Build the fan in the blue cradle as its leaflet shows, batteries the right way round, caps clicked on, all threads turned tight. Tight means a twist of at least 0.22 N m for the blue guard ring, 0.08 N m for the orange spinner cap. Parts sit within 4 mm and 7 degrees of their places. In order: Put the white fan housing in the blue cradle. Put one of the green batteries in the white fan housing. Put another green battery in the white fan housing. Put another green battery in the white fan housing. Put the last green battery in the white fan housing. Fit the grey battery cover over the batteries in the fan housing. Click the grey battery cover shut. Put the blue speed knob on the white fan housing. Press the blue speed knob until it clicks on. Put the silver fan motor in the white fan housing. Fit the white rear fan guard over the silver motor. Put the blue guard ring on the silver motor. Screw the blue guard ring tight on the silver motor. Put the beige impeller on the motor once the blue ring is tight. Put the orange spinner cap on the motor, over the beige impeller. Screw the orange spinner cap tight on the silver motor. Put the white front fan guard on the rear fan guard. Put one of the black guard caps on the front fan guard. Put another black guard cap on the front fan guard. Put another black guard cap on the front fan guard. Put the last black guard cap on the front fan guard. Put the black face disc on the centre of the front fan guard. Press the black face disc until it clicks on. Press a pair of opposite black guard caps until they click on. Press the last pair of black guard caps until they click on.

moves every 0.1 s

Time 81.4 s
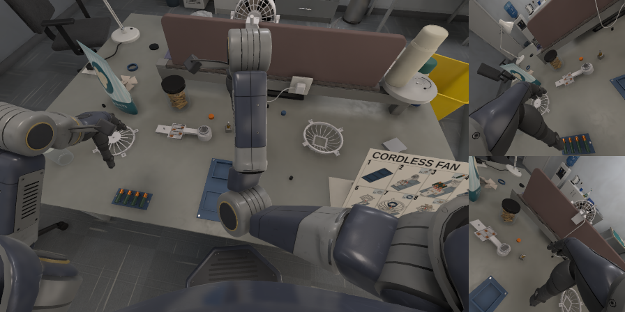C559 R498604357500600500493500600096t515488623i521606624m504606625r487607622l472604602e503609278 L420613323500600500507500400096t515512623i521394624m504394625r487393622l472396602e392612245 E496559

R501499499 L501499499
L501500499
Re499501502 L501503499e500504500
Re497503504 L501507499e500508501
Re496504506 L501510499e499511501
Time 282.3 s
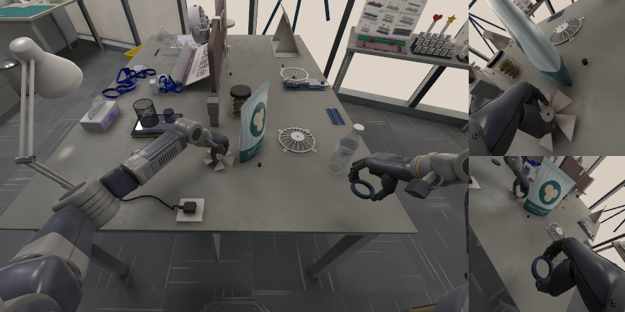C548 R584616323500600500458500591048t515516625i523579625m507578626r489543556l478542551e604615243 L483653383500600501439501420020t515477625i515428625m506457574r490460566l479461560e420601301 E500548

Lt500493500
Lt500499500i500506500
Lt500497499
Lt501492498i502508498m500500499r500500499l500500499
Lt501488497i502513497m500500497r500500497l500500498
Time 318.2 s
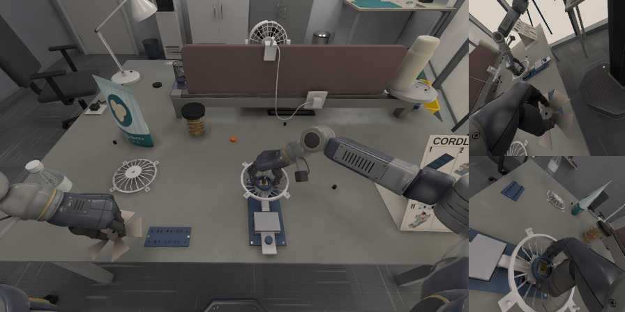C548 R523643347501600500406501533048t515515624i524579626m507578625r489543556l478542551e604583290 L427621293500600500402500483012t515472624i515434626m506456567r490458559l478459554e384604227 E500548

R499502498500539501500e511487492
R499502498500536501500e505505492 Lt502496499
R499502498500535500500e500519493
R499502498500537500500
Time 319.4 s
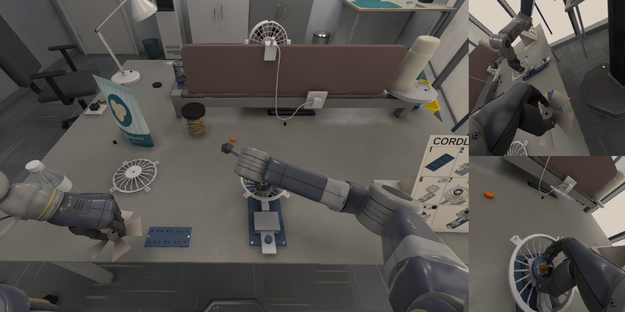C548 R523643347500600500571500570048t514515624i524579626m507578625r489543556l478542551e578602299 L427621293500600500402500483012t516472624i515434626m506456567r490458559l478459554e384604227 E500548

R499501499500538499500t505520497e468494517
R500501499500524499500e484481518 Lt499496499i500505498
R500501499500511500500
hold
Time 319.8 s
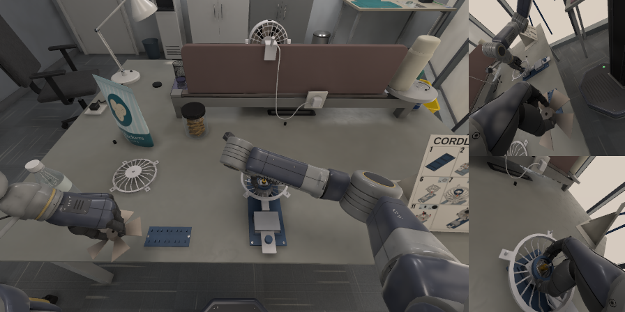C548 R523643346501600500589499546048t516516624i524579626m507578625r489543556l478542551e570598305 L427620293500600500402500483012t515472624i515434625m506456567r490458559l478459554e384604227 E500548

Rt503521496m499489497
hold
Rt501511499i499495500m500495499
Rt499500500i501500500m501500500
Rt500498500i500501500m501502500
Rt500497500i500503500m501503500
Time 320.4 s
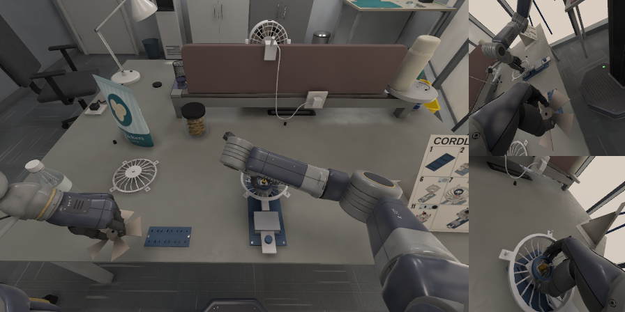C548 R523643346500600500589500546050t515515624i524580626m506579625r489543556l478542551e570598305 L427620293500600500402500483012t515472624i515434625m506456567r490458559l478459554e384604227 E500548

Rt500496500i500504500m500504500
Rt500494500i500506500m500505500r500499502l500499501
Ri500503500r501496504l501497503
Rt500497500r500499505l501498505
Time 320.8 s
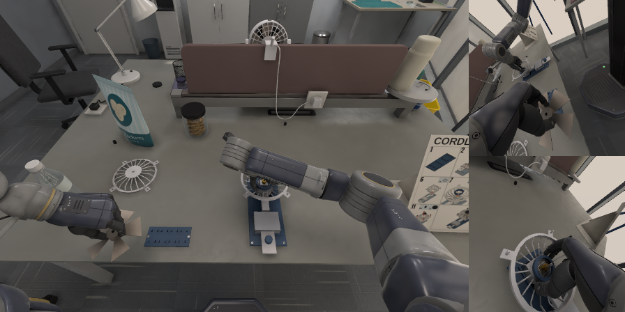C548 R522643346500600500589500546062t515509624i524586626m507585625r490542557l478540552e570598304 L427620293500600500402500483012t515472624i515434625m506456567r490458559l478459554e384604227 E500548

R501498499r500499503l501499503e501495502
R501495499r500500506l500500502e502492503
R501492500l500500502e502490504
R501491499r500499505e502488505
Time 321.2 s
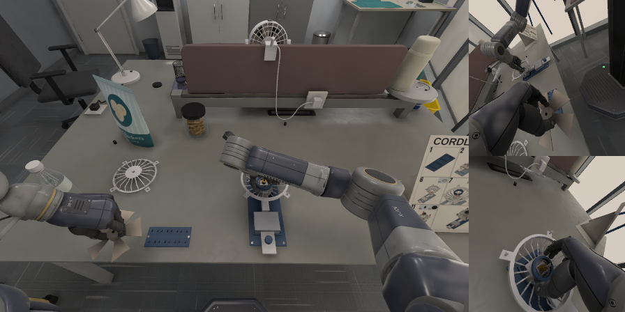C548 R522642346500600500589500546063t515508624i524586626m507586625r490540564l478539556e570595306 L427621293500600500402500483012t515472624i515434625m506456567r490458559l478459554e384604226 E500548

R501492499t500501500r500500502e502490504
Rl501500502e501495502
hold
R501500499
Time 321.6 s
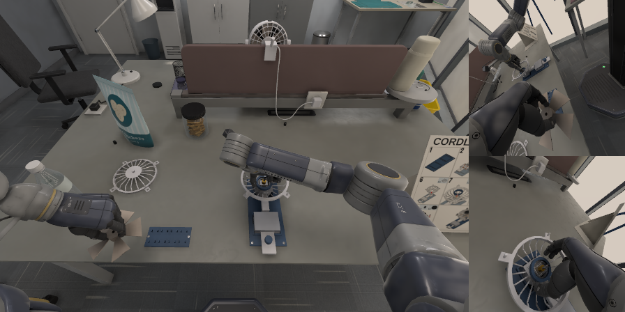C548 R522640346500600500589500546062t515508624i524586626m507586625r490540566l479539558e571593307 L427621293500600500402500483012t515472624i515434625m506456567r490458559l478459554e384604226 E500548

Rl500500501
R501499499500493500500t500509500i500493499m500492500l500500501e506492502
R501499499500481500500t500513500i500490499m500488500e517483502
R501498500500468500500i500489500m500488500
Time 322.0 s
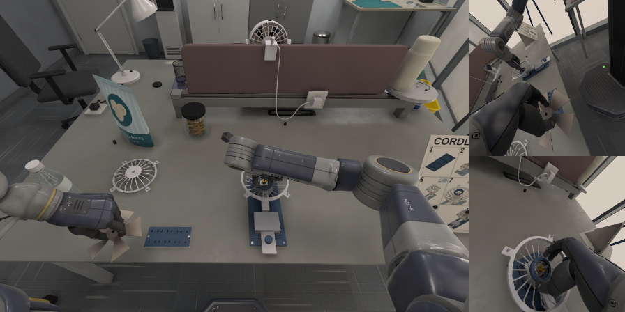C548 R523640346501600500582500557050t515515624i524580625m507579625r490540566l479539559e574589307 L427621293500600500402500483012t515472624i515434625m506456567r490458559l478459554e384604226 E500548

R501499500500456501500t500502500i500499500m500499500e539483489
R501500499500448501500t500510498i499494499m499496498r500500498l500500499
R502500498500446500500t500502500i500496500m500497500r500500501l500500501
R501499499500446500500r500500501
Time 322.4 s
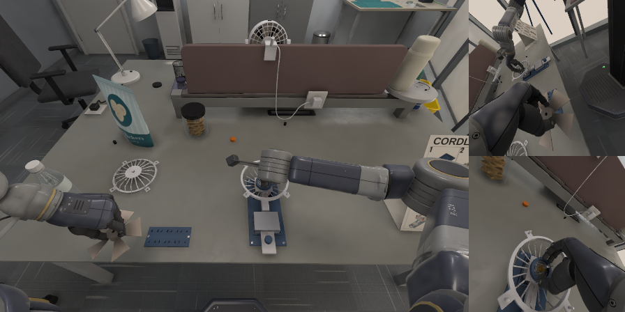C548 R522640346501600499513500599033t515524624i523572625m506572625r490540566l478539559e592582300 L427621293500600500402500483012t515472624i515434625m506456567r490458559l478459554e384604226 E500548

R500499499500446501500t500505500i500497500m500497500r499500500l501500500e541482471
R500499499500450501500t500499500i501500500m499500500r499500500
R501499500500458501500t500499500i501500500m500501500r500500499
R501499500500464501500i500501501m500501501r501500500e510475494
